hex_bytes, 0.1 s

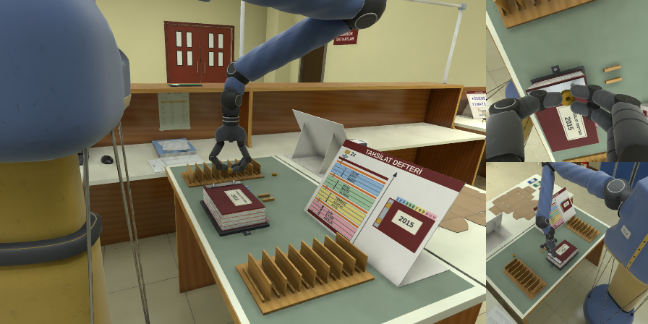R -36 401 1057, 1 100 1, 100 -1 7, 12, tips 0 -19 157, 15 14 160, -15 17 161. Base. Camera 1333, 1 33 94, 100 -3 0

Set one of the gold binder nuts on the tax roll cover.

7B371D8397FA80877EFFF800800800800800800800800800800800800
